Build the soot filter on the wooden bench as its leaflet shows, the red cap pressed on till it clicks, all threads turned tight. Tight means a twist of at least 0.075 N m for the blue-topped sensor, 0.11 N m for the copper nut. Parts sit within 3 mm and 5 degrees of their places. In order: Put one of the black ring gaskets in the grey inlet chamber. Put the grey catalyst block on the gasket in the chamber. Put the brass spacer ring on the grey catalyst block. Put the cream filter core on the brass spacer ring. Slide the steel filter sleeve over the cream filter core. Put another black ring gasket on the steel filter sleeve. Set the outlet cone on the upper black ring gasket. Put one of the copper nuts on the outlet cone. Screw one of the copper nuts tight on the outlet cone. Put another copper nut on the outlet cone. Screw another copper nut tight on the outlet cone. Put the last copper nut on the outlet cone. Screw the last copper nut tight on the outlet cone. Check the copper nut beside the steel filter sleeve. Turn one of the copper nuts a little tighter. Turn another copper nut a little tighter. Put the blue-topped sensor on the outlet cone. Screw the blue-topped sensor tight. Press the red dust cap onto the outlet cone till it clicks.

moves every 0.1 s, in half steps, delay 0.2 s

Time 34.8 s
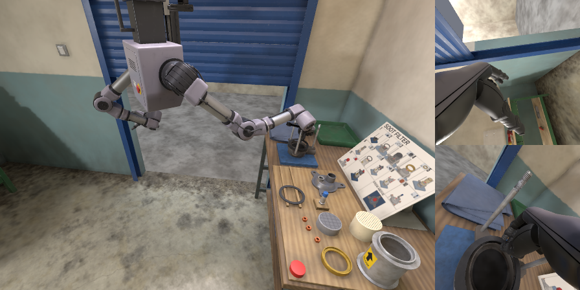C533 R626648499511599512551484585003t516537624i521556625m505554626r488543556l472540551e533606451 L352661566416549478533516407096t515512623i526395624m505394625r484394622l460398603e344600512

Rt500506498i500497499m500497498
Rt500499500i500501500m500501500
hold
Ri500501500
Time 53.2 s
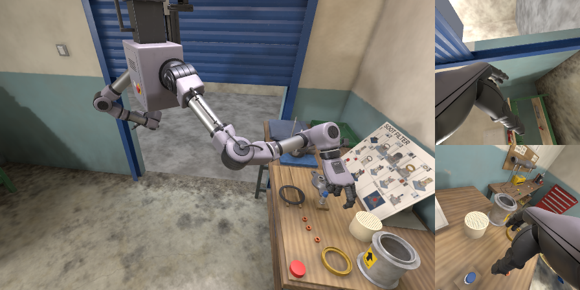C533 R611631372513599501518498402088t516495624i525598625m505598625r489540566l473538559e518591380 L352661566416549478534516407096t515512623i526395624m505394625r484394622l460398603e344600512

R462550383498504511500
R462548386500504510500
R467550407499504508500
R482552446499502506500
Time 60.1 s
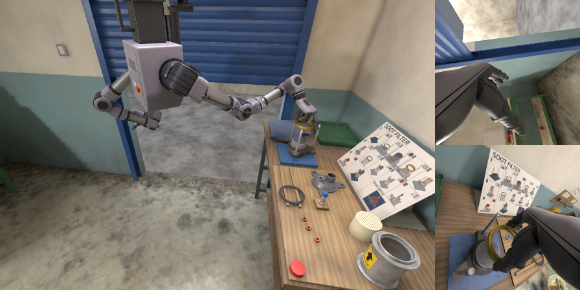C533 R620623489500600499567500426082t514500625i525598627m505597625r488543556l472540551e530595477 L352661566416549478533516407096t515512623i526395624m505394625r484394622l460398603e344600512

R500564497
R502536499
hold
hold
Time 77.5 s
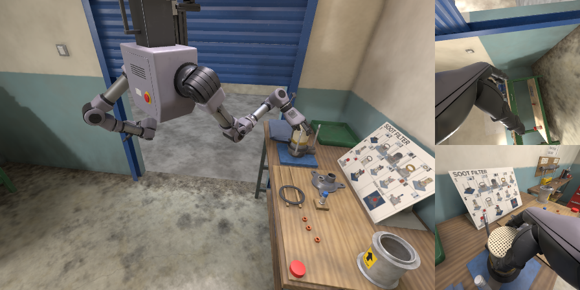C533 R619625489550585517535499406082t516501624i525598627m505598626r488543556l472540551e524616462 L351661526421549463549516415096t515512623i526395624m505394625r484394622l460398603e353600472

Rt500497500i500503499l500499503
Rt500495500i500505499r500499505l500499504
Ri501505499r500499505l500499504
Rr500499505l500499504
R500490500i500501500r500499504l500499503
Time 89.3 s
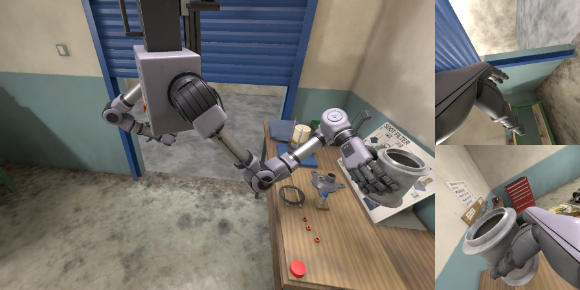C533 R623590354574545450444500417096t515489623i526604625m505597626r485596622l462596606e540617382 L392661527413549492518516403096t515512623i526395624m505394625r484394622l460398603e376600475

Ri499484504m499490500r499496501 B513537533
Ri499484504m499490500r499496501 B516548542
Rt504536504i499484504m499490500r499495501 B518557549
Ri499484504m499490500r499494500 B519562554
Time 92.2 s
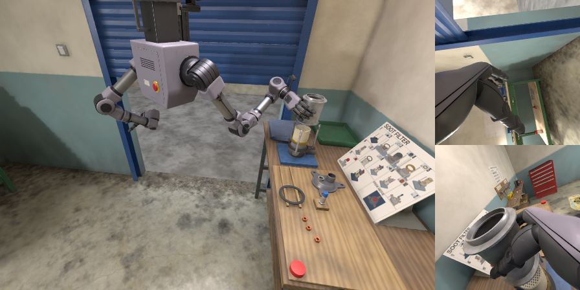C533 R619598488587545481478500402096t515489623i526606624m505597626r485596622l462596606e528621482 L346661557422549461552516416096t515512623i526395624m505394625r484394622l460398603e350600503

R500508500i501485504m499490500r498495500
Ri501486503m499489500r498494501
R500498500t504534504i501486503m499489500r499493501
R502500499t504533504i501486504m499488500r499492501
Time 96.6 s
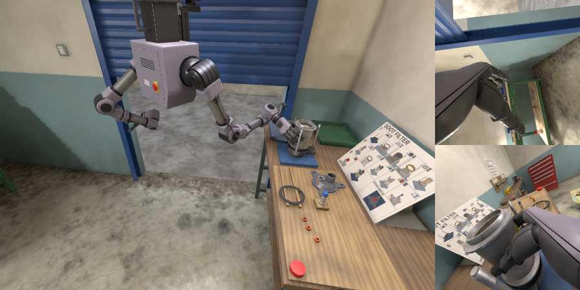C533 R618632489589541480478499402095t515491624i526604625m505599627r485597623l462596606e519627476 L346661557422549461552516416096t515512623i526395624m505394625r484394622l460398603e350600503

R502508499t503529504i503488503m499486500r497495501
R500508500i503489503m499486500r497495501
R500508500i503490503m499486500r497494501
R500510500i503489503m499486500r497495500
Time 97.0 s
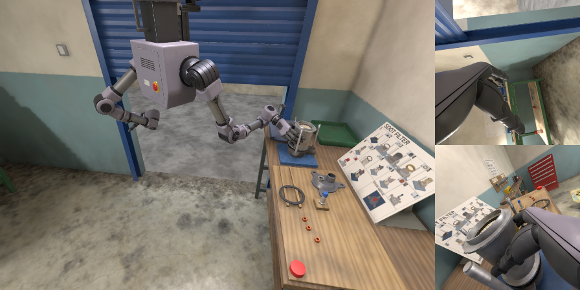C533 R618635489589541480478499402095t515491624i526603625m505599627r485597623l462596606e519627476 L347661557422549461552516416096t515512623i526395624m505394625r484394622l460398603e350600503

R500498500i503488503m498486499r497495500
Ri503488503m498486499r497495500
Ri503488503m498486499r497495500
Rt502529504i503488503m498487500r497495500
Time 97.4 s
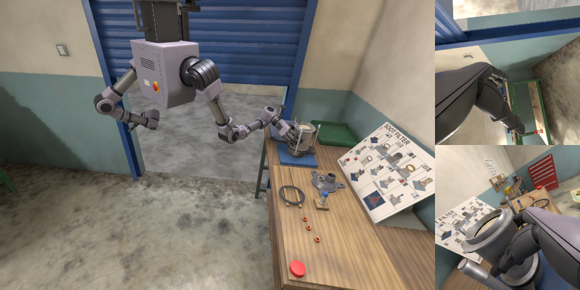C533 R618635489589541480478499402096t515490624i526605625m505598627r485596623l462596606e518627476 L347661557422549461552516416096t515512623i526395624m505394625r484394622l460398603e350600503

Ri503488503m498488500r497495500
Ri504488503m498488500r497495501
Rt503529504i504489503m498488500r497494501
R501480502i504489503m498488500r497494501
R501454502i504489503m498488500r497495500
R503434501i504489503m498488500r497495500
R503432501i504489503m498488500r497495500
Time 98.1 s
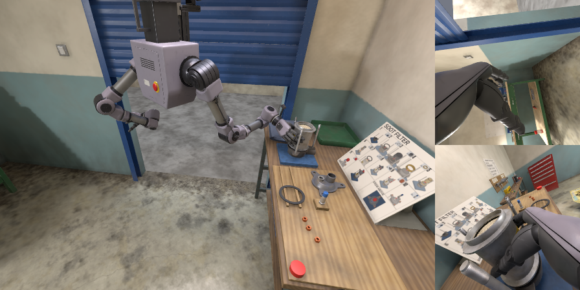C533 R618633489589542480478499402095t515490624i526604625m505597627r485595623l462596606e519627476 L346661557422549461552516416096t515512623i526395624m505394625r484394622l460398603e350600503

R500454500t504529504i504490503m498488500r497494501
R498476501i504490502m498488499r497494501
Ri504490502m498488499r497494501
Ri504490503m498488500r497495501
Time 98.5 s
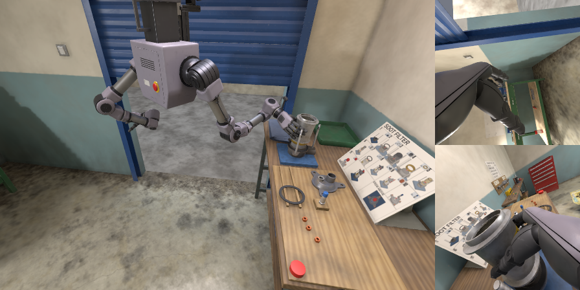C533 R618622489589542480478499402095t515490624i526603625m505598627r485595623l462596606e521626477 L347661557422549461552516416096t515512623i526395624m505394625r484394622l460398603e350600503

Ri504490503m498489500r497495501
Ri504491502m498489500r497495500
Ri504491502m498488499r497495500
R503498501i504491502m498487499r497495501
Rt503532504i504489503m498483499r497493501
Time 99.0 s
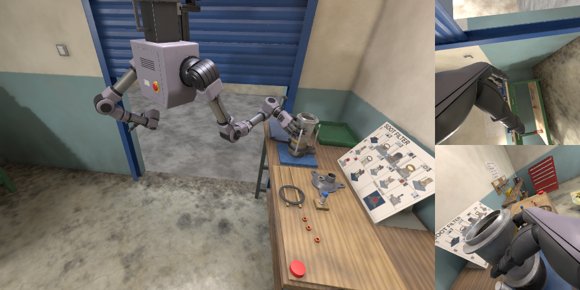C533 R618622489589542480478499402094t515491624i526601626m505598627r485596623l462596606e520626477 L346661557422549461552516416096t515512623i526395624m505394625r484394622l460398603e350600503

Ri504489502m498483499r497493501l501498501
Ri504488502m498483499r497493501
Rt503532504i504488503m498485499r497494501
R500496500498500496500t504533504i504489502m498486499r496496500
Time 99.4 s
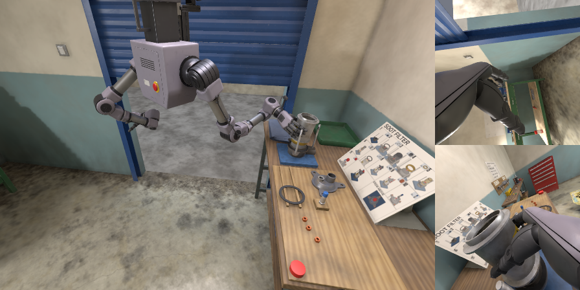C533 R618622489589542480478499402095t515489623i526603625m505597627r485595623l462594607e521626477 L347661557422549461552516416096t515512623i526395624m505394625r484394622l460398603e350600503

R496496502496500491500i504489502m498487499r496496500
R493498503493500486500i504489502m498486499r496496500
R493502503493500486500i504489502m498487499r496495501
R495504503495500489500i504489502m498487499r496495501
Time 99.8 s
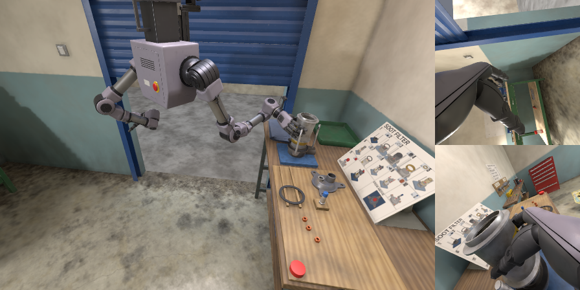C533 R618622489590538479478498402095t514490623i526602625m505597627r485595623l462594607e520626477 L347661557422549461552516416096t515512623i526395624m505394625r484394622l460398603e350600503

Rt505533504i504489502m498487499r496495501
Ri504489502m498487499r496496500
Ri504489502m498487499r496496500
Ri504489502m498487499r496496500
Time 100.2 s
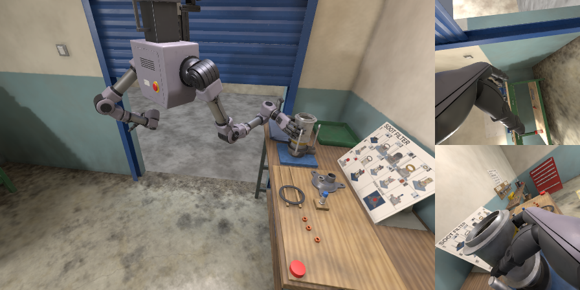C533 R617623489592531478478496403095t515489623i526602625m505596627r485595623l462594607e518627477 L346661557422549461552516416096t515512623i526395624m505394625r484394622l460398603e350600503

R500500500i504489502m498487499r496495501
R500504500i504489502m498487499r496495501
R500506500i504489502m498487499r496495501
R500508500i504489502m498487499r496496500
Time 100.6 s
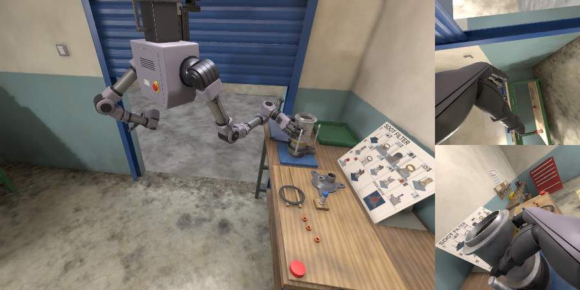C533 R617623489592532478478496403095t515489623i526602625m505596627r485594623l462594607e518627476 L347661557422549461552516416096t515512623i526395624m505394625r484394622l460398603e350600503

R503508501i504489502m498487499r496496500
R503508501i504489502m498487499r496496500
R501508502i504489502m498487499r496495501
R500508500i504489502m498487499r496495501
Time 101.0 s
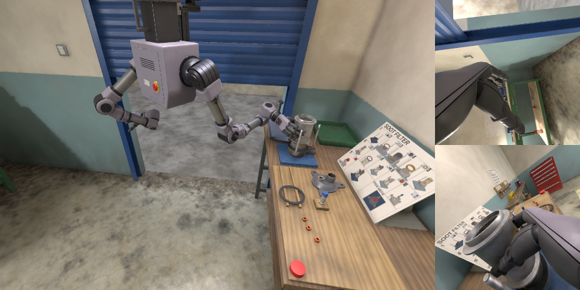C533 R617625489592531478478496403095t515489624i526602625m505596627r485594623l462594607e518627476 L347661557422549461552516416096t515512623i526395624m505394625r484394622l460398603e350600503

R500510500i504489502m498487499r496495501
R500508500i504489502m498487499r496496500
R500508500i504489502m498487499r496496500
R500508500i504489502m498487499r496496500
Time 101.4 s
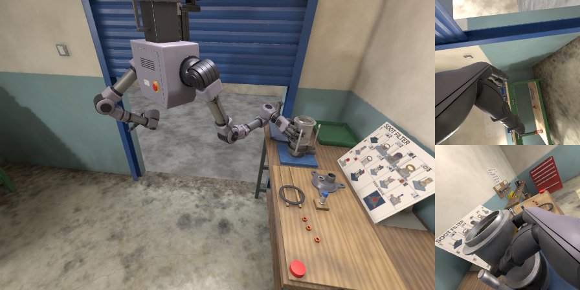C533 R617628489592531478478496403095t515489623i526602625m505596627r485594623l462594607e518627476 L346661557422549461552516416096t515512623i526395624m505394625r484394622l460398603e350600503

R501510502i504489502m498487499r496495501
R501508502i504489502m498487499r496495501
R501508502i504489502m498487499r496495501
R500508500i504489502m498487499r496496500
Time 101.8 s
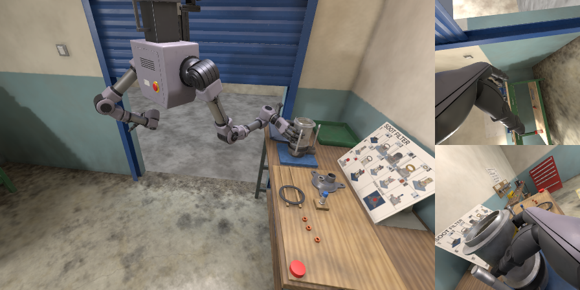C533 R617630489592531478478496403095t515489623i526602625m505596627r485594623l462594607e517627476 L347661557422549461552516416096t515512623i526395624m505394625r484394622l460398603e350600503

R500508500i504489502m498487499r496496500
R500508500i504489502m498487499r496496500
R501508502i504489502m498487499r496495501
R501508502i504489502m498487499r496495501
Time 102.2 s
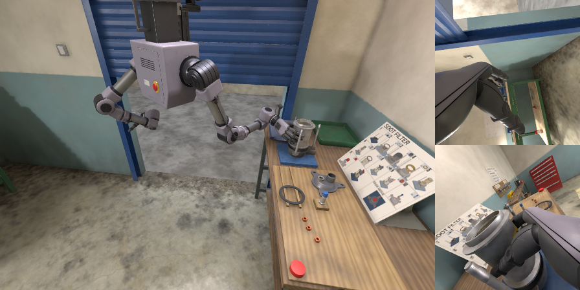C533 R617632489592531478478496403095t515489623i526602625m505596627r485594623l462594607e517627476 L346661557422549461552516416096t515512623i526395624m505394625r484394622l460398603e350600503

R501508502i504489502m498487499r496495501
R500508500i504489502m498487499r496496500
R500508500i504489502m498487499r496496500
R500508500i504489502m498487499r496496500
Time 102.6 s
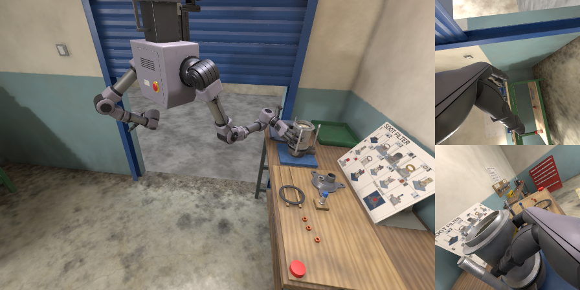C533 R617634489592531478478496403095t515489624i526602625m505596627r485594623l462594607e517627476 L347661557422549461552516416096t515512623i526395624m505394625r484394622l460398603e350600503

R501510502i504489502m498487499r496495501
R501508502i504489503m498487500r496495501
R501506502i504489503m498487500r496495501
R501496502i504489503m498486500r496496500
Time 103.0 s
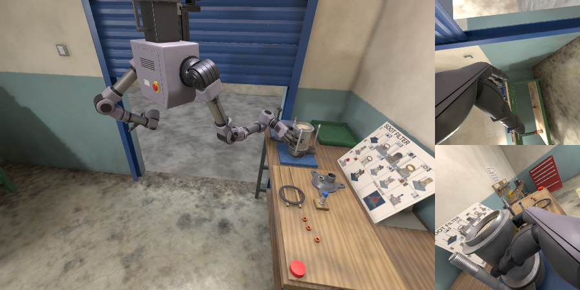C533 R617636489592531478478496403095t516490624i526602625m505597627r485595623l462594607e517628476 L347661557422549461552516416096t515512623i526395624m505394625r484394622l460398603e350600503

Ri504489502m498485499r496495500
Ri504489502m498485499r496495500
Ri504489502m498485499r496494501
Rt503532503i504490502m498484499r496493501
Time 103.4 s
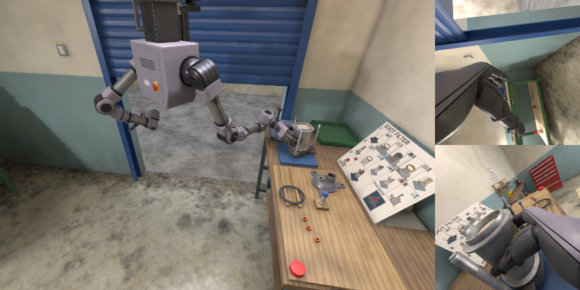C533 R617636489592531478478496403093t516491624i525600626m505598627r485595623l462594607e517628476 L347661557422549461552516416096t515512623i526395624m505394625r484394622l460398603e350600503

Ri504490502m498484499r496493501
R501500502t501516503i502495501m499492500r498497500
Rt500499500i500499500m500499500r500500499
Ri500501500m500501500r500501500l500501500
Rt500499499
Ri500501500m500501500r500501501l500502499
hold
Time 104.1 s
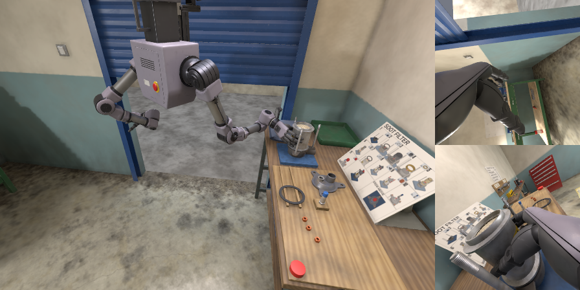C533 R617636489592531478478496403096t515489623i526603625m505600627r485597622l462594607e517627476 L347661557422549461552516416096t515512623i526395624m505394625r484394622l460398603e350600503

R500500500
hold
Ri500498501
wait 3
Ri500497501
Rt501500500
Ri500496501
hold
hold
R483498506
R460494510
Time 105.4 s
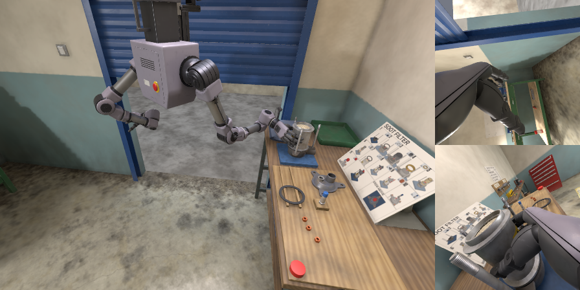C533 R617636489592531478478497403096t516489623i526602625m505600627r485598623l462594607e517628476 L347661557422549461552516416096t515512623i526395624m505394625r484394622l460398603e350600503

R442494514
R437492516t500501501i500501500m500501500r500501500
R446494512t499500501i500505499m500504500r499505499l499504498
R459496511m500505499r499508499l498507497
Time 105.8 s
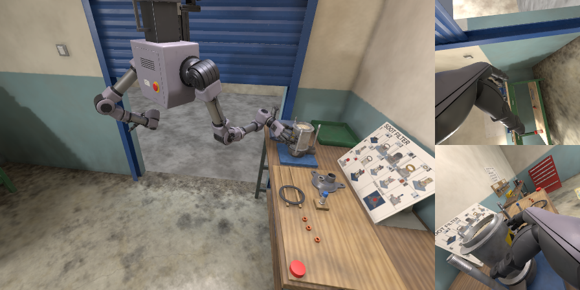C533 R610635491592532478478497402096t516489623i525600626m505600627r485598623l462594607e511629476 L347661557422549461552516416096t515512623i526395624m505394625r484394622l460398603e350600503

R478496506t499499500i500503499m500504499
R492498502l499505497
hold
hold
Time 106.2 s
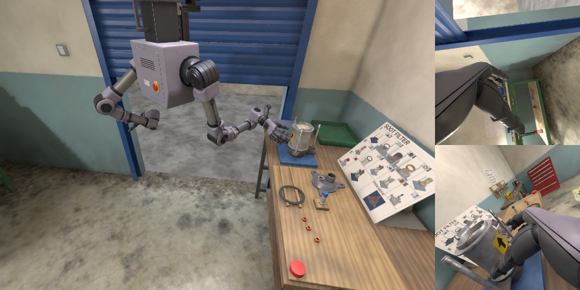C533 R601634493592532478478497402096t515488623i526604625m505605626r484606622l461600604e504631477 L347661557422549461552516416096t515512623i526395624m505394625r484394622l460398603e350600503

Rl500501500
Rm500501500
R500500500
R498500501
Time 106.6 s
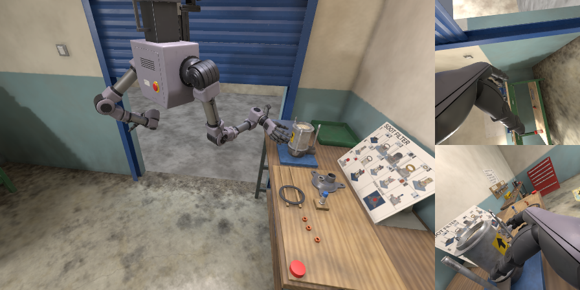C533 R601634493592531478478496403096t515488623i526605625m505606626r484606622l460602603e504631477 L347661557422549461552516416096t515512623i526395624m505394625r484394622l460398603e350600503

hold
hold
hold
hold
Rr500499500
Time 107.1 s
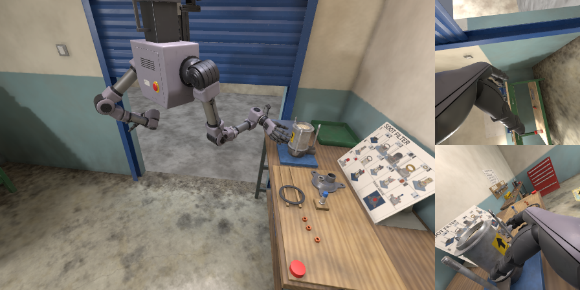C533 R601634493592531478478496403096t515488623i526605625m505606626r484606622l460602603e503631477 L347661557422549461552516416096t515512623i526395624m505394625r484394622l460398603e350600503

Rr502480500l502492504
Rr505447485l508464505
Rr505440459l512440485
Rr502460446l510447457
Rl505474455
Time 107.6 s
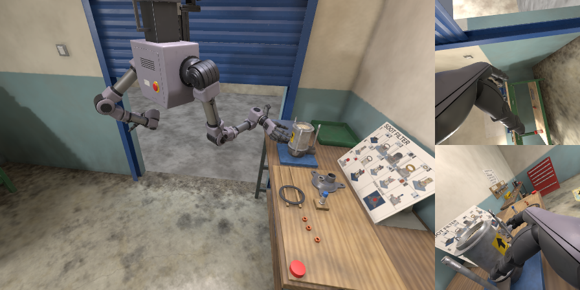C533 R601634493592531478478497403096t515488623i526605625m505606626r487566615l466577610e503631477 L347661557422549461552516416096t515512623i526395624m505394625r484394622l460398603e350600503

hold
Rr500500496l500501491
R496502497t500506501i500498500m500498499l500501496
R479506479499500507500t500509502i499495501m500495500r500500499
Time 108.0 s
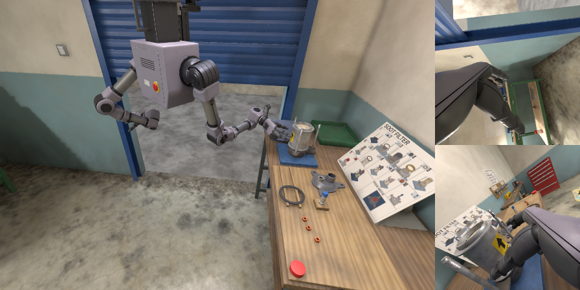C533 R601634493592531478478497403096t515488623i526605625m505606626r489540567l473537562e503631477 L347661557422549461552516416096t515512623i526395624m505394625r484394622l460398603e350600503

R456510459497498517500t500511501i499492501m500492500
R432514435496498524500t500511500i499493499m500490500
R427518419497498530500t500510500i500496499m500489500
R463522411495498537500t500510500i500498498m500489500
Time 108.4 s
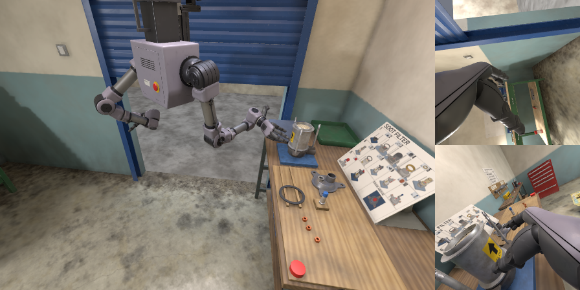C533 R593636486589540479480493402081t515500625i525594628m505598625r489540566l473538560e495633471 L347661557422549461552516416096t515512623i526395624m505394625r484394622l460398603e350600503

R510524413494498543500t500510500i500496499m500489500
R539520429494498538500t500511500i499493500m500489500
R542514449496500529500t500510500i499490500m500489500
R526508475499500516500t500509500i499490500m500489500
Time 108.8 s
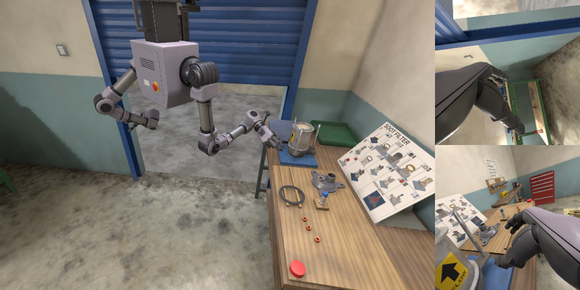C533 R591642468576562478485484402058t515513625i524588626m505584625r489540566l473538560e497635456 L347661557422549461552516416096t515512623i526395624m505394625r484394622l460398603e350600503

Rt500509500i499490500m500489500
Rt500509500i499491500m500489500
Rt500503500i499490500m500495500
Rt500503500m500496500
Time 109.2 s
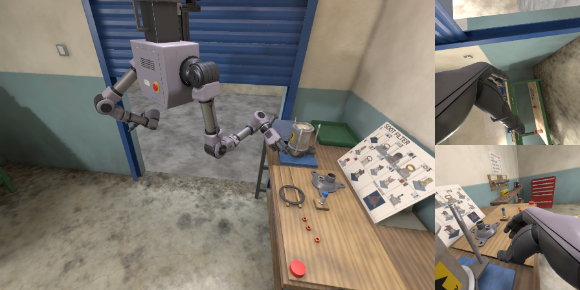C533 R594643465571567478486483402034t515524625i523576626m505570626r489540566l473538560e501634453 L347661557422549461552516416096t515512623i526395624m505394625r484394622l460398603e350600503

R500498500t500502500i499493500 L500498500
R500488500t500508498i500496499m500495499r500500499l500500499e501488502 L500488500e500488500
R500476500t500501500m500499500r500499500l500499500e501474502 L500476500e500474500
R500462500r500500501l500499500e501460502 L500464500e502462499
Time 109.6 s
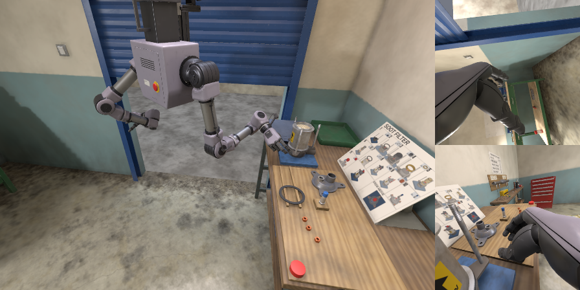C533 R594642465571567478486483403023t515528624i522567626m505565625r489540566l473538559e501633453 L347660557422549461552516416096t515512623i526395624m505394625r484394622l460398603e350599503

R500454500m500502500r500500501l500500501e503456501 L500454500e498456501
R500442500t500499500e505454502 L500442500e494448501
R500448500e503456501 L500448500e496452500
R500456500e503458501 L500456500e500456500
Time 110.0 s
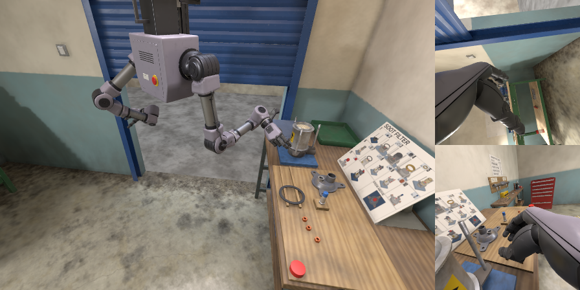C533 R594632465571567478486483402023t515528625i522566625m505566625r489540567l473537560e502625453 L347651557422549461552516416096t515512623i526395624m505394625r484394622l460398603e350590503

R500458500e501456502 L500458500e500458500
R500458500e501456502 L500456500e500458500
R500456500e501456502 L501456502e500456500
R500458500e500456500 L500456500e500458500
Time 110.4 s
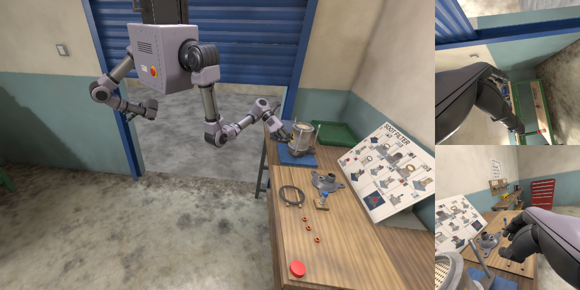C533 R594624465571567478486483402023t515528624i522566625m505566625r489540567l473537560e502618453 L347642557422549461552516416096t515512623i526395624m505394625r484394622l460398603e349583503

R500458500e500456500 L500458500e500458500
R500458500e500456500 L500458500e502456499
R500456500e500456500 L500458500e502456499
R500456500e500456500 L500456500e500456500
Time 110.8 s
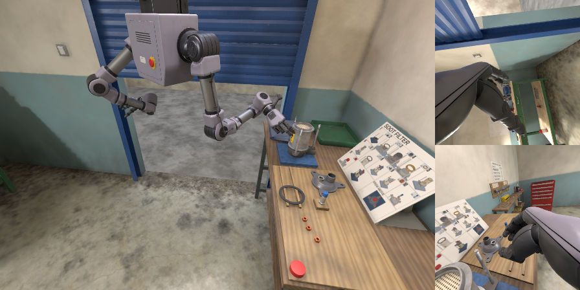C533 R594615465571567478486483402023t515528624i522566625m505566625r489540567l473537560e502609453 L347633557422549461552516416096t515512623i526395624m505394625r484394622l460398603e349574503

R500458500e500458500 L500458500e500458500
R500458500e500458500 L500458500e500458500
R500464500e500458500 L500464500e502460499
R500472500e497458499 L500472500e506466499
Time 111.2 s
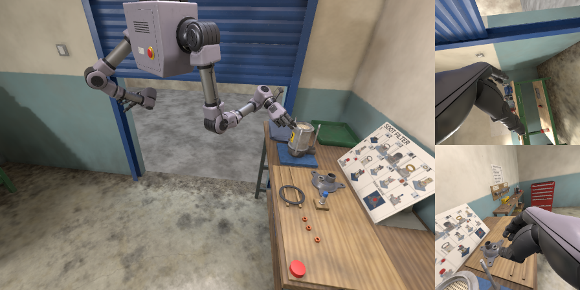C533 R594605465571567478486483402023t515528624i522566625m505566625r489540567l473537560e502598453 L347624557422549461552516416096t515512623i526395624m505394625r484394622l460398603e349563503

hold
hold
hold
hold
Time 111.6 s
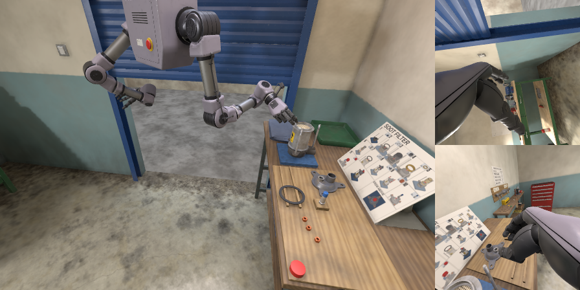C533 R594602465571567478486483402023t515528624i522566625m505566625r489540567l473537560e501592453 L347620557422549461552516416096t515512623i526395624m505394625r484394622l460398603e350559503

hold
L500498500
B504498491
B513494475
B522489457
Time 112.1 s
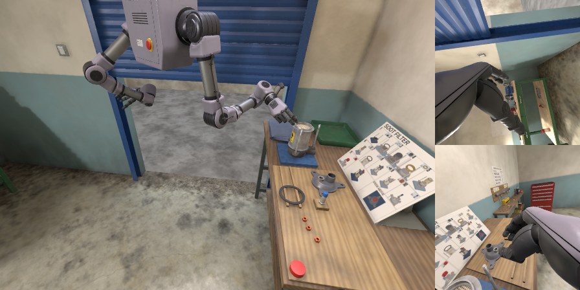C533 R594602464571567478485483403023t515528624i522566625m505566625r489540567l473537560e502593453 L347620558422549462551516416096t515512623i526395624m505394625r484394622l460398603e351559504

B527486449
B525487452
B518491465
hold
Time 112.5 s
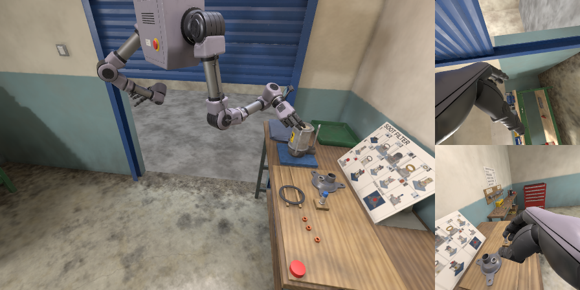C533 R600602448568567469473483405023t515528624i522566625m505566625r489540567l473537560e507593448 L368620573417549472540516410096t515512623i526395624m505394625r484394622l460398603e364559518

hold
hold
hold
hold
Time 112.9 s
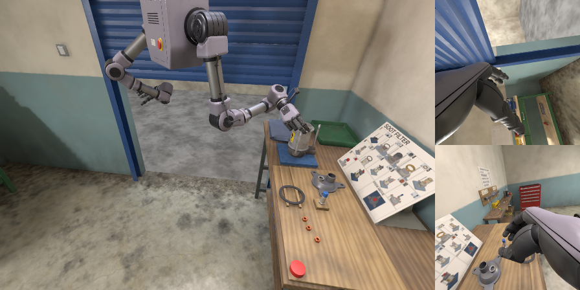C533 R601602444566567467470483406023t515528624i522566625m505566625r489540567l473537560e508593447 L372620575417549474538516409096t515512623i526395624m505394625r484394622l460398603e367559521

hold
R492516481504500509500
R483536458508498519500
R475554432510496529500
